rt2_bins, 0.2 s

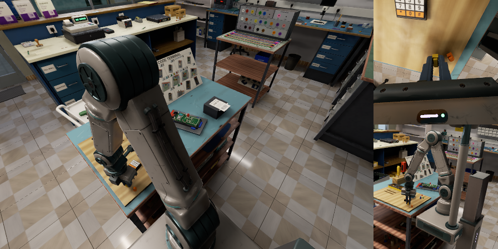R 377 65 49, 0 0 -100, -89 -46 0, 11. Base. Camera -18 94 703, 51 -49 -70, -69 -72 0

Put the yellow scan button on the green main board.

0 133 109 147 128 128 126 235 128 128 128
